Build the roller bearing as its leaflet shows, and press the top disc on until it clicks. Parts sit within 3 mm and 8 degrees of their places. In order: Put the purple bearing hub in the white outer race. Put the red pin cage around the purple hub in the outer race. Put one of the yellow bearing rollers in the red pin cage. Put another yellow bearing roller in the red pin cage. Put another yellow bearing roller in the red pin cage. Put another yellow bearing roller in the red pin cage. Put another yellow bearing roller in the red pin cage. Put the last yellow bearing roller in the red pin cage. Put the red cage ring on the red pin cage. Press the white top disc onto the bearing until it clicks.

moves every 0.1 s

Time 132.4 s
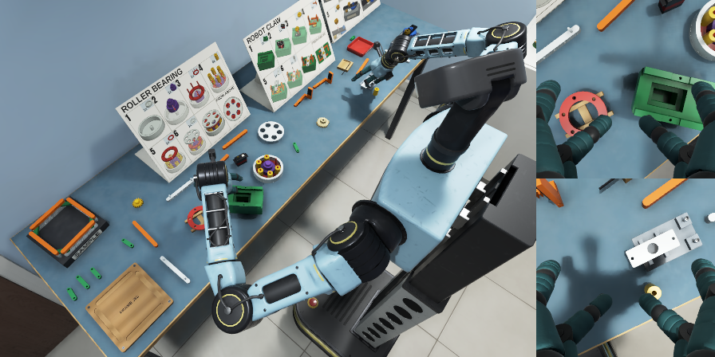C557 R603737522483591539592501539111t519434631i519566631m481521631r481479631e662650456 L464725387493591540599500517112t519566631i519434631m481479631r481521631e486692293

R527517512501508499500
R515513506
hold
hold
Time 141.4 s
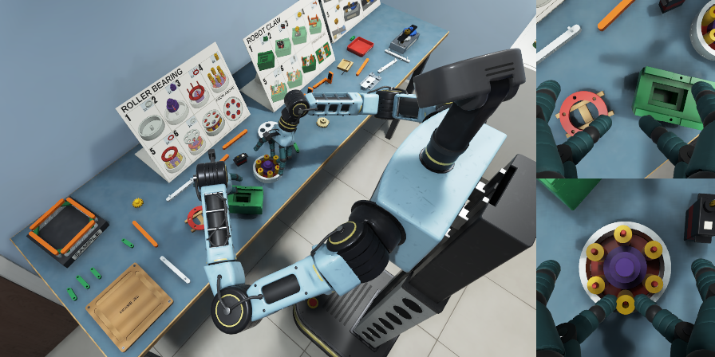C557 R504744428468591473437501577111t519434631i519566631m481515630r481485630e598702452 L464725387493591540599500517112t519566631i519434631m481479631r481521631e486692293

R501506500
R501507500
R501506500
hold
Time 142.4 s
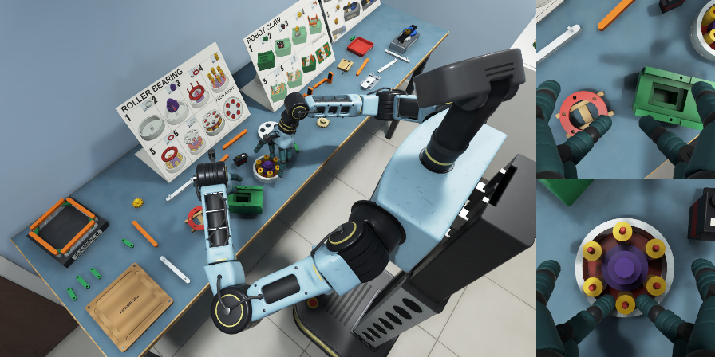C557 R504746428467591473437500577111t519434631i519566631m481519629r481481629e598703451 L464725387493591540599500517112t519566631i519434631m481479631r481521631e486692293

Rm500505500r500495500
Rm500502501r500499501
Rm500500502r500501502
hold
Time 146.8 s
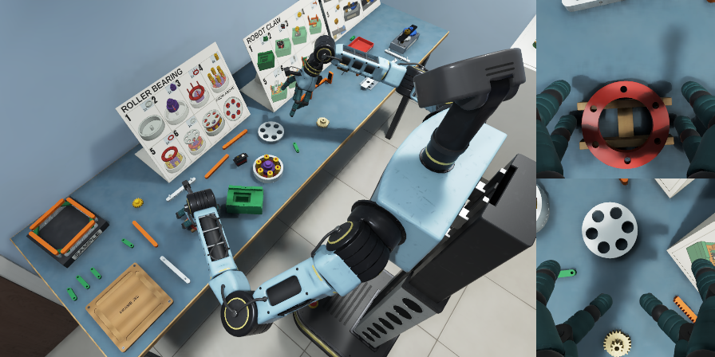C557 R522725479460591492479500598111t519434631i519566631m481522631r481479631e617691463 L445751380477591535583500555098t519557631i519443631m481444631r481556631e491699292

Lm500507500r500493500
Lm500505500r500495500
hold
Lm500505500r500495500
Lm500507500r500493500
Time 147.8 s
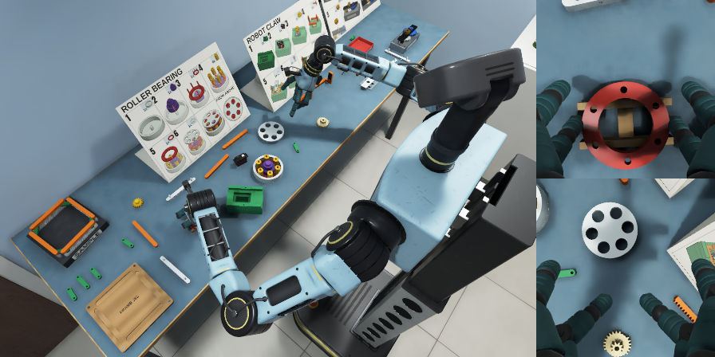C557 R522725479460591492479500598111t519434631i519566631m481522631r481479631e617691463 L445751380477591535583500555098t519557631i519443631m481452631r481549631e491699292

hold
L502487500
L503473501
L508456506500501500500
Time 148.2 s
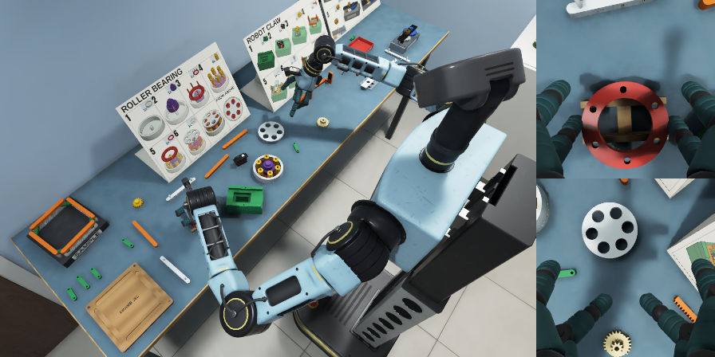C557 R522725479460591492479500598111t519434631i519566631m481522631r481479631e617691463 L445748380476591535583500556098t519557631i519443631m481451631r481548631e491698291

L515446512500503500500
L524444520500506500500e489489513
L533448527500508500500
L541456534500510500500
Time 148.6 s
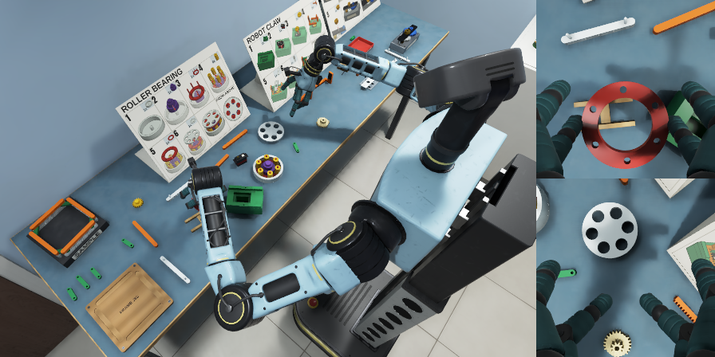C557 R522725479460591492479500598111t519434631i519566631m481522631r481479631e617691463 L453729387478591536587501550098t519557631i519443631m481451631r481548631e487695294

L546463538500511500500
L549472541500512500500
L551480543500512500500
L553488545500513499500
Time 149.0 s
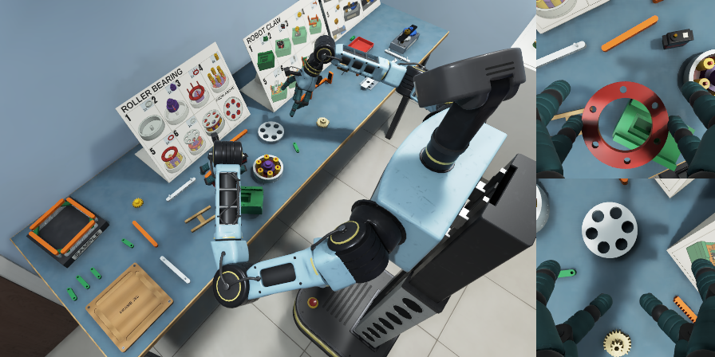C557 R522725479460591492479500598111t519434631i519566631m481522631r481479631e617691463 L466721399483591538592501540098t519557631i519443631m481451631r481548631e486696306

L554494545501513499500
L553501545501513500500e506506544
L552509544500513500500e509506542
L551518542500513500500e512508539
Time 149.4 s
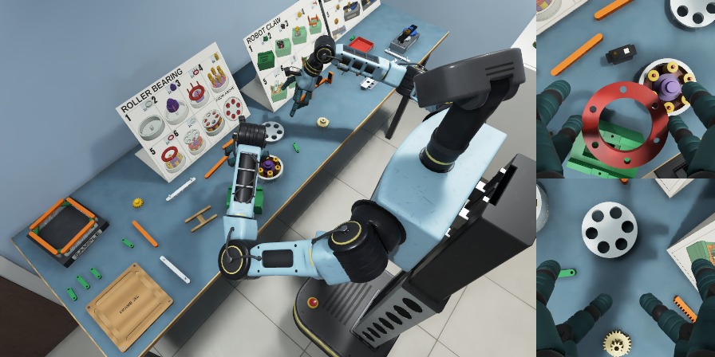C557 R522725479460591492479500598111t519434631i519566631m481522631r481479631e617691463 L486722416489591540597501524098t519557631i519443631m481451631r481548631e487698321

L548526540501512500500e516510535
L540535533501510500500e517513526
L531540525501507500500e516513518
L520538515501505500500
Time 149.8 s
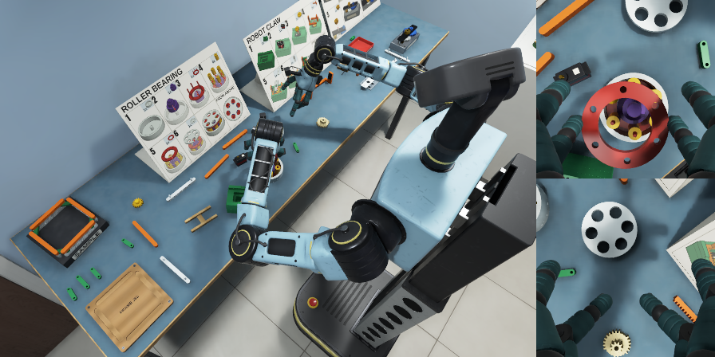C557 R522725479460591492479500598111t519434631i519566631m481522631r481479631e617691463 L499733428494591541599501514098t519557631i519443631m481451631r481548631e492701331

L511532507
L505521502
hold
hold
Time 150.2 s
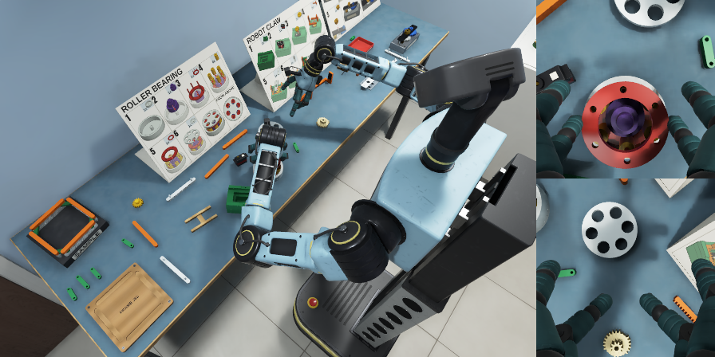C557 R522725479460591492479500598111t519434631i519566631m481522631r481479631e617691463 L500740429494591542599501512098t519557631i519443631m481451631r481548631e495704331

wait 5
L500499498
hold
hold
hold
L500501499499500500500
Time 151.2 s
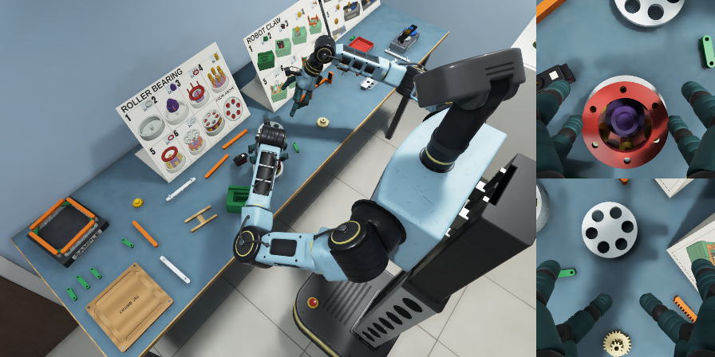C557 R522725479460591492479500598111t519434631i519566631m481522631r481479631e617691463 L500740429494591542599501512098t519557631i519443631m481451631r481548631e495704331

L500503499498500500500
L501505499497500500500
L501506499
L500506499
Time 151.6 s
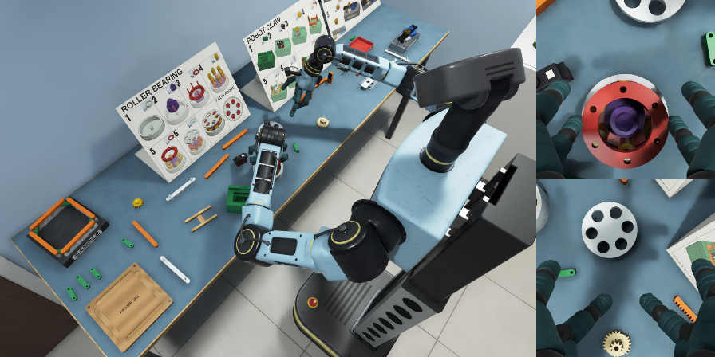C557 R522725479460591492479500598111t519434631i519566631m481522631r481479631e617691463 L500742429494592539599501512098t519557631i519443631m481451631r481548631e495704332

L500506499
L500506499
L500507499
L500506499
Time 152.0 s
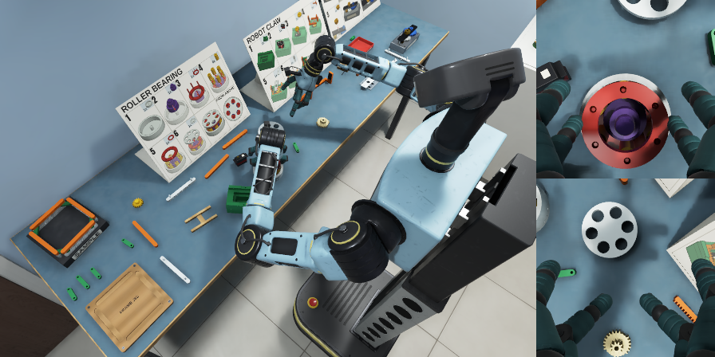C557 R522725479460591492479500598111t519434631i519566631m481522631r481479631e617691463 L500744429494592539599501512098t519557631i519443631m481451631r481548631e496705332

hold
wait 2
Lm500494500r500506500
Lr500507500
Lm500493500r500508500
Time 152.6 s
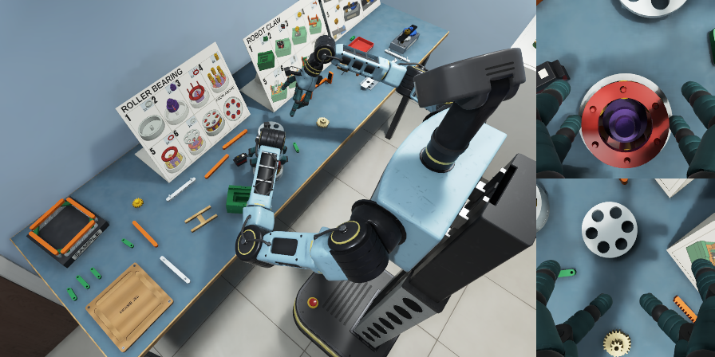C557 R522725479460591492479500598111t519434631i519566631m481522631r481479631e617691463 L500744429494592539599501512098t519557631i519443631m481448631r481552631e496705332

Lm500494500r500507500
Lm500495500r500506500
Lr500503500
hold
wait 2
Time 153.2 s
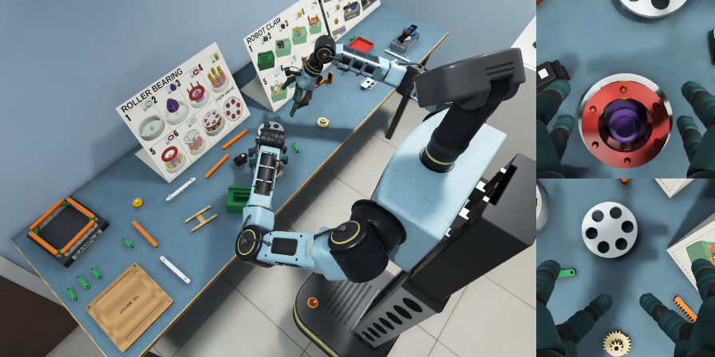C557 R522725479460591492479500598111t519434631i519566631m481522631r481479631e617691463 L500745429494592539599501512098t519557631i519443631m481441631r481559631e496705332

R491507494500502500500t500503500i500496500m500541500r500459500 L499487498
R480516489500504501500t500501500i500498500m500540500r500460500 L496474496
R466526482500506501500m500535498r500464498 L486461489
R457532478500508502500 L473456481
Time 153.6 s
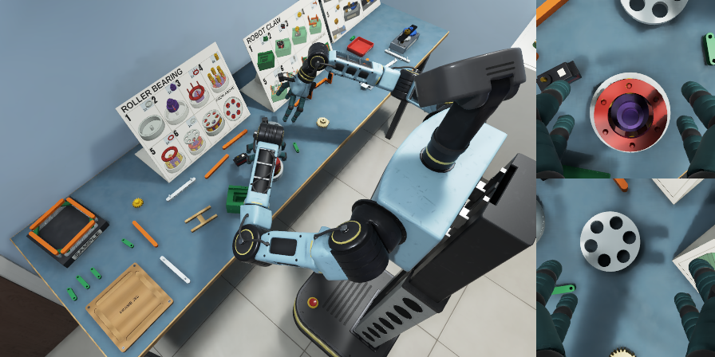C557 R515731476459591493484500599111t519436631i519564631m481560632r481440632e613693462 L498736427494592539599501512098t519557631i519443631m481441631r481559631e494703332

R454535475500508502500 L460460472
R457534477500508503500 L450468466e479483470
R467530482501506502500r500499500 L445478463501500500500e481484465
R478525488501504502500 L442485461
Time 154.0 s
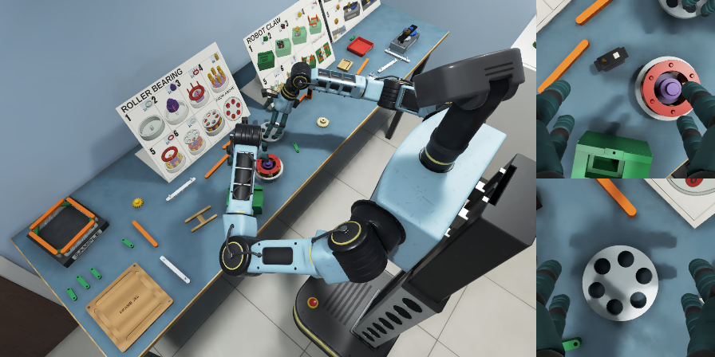C557 R502742469457590496492501600111t519435631i519564631m481564631r481436631e602697457 L482726417494591540599501512098t519557631i519443631m481441631r481559631e488698323

R489517493 L441491460
L442495461
L445497463500500500500
L450499467
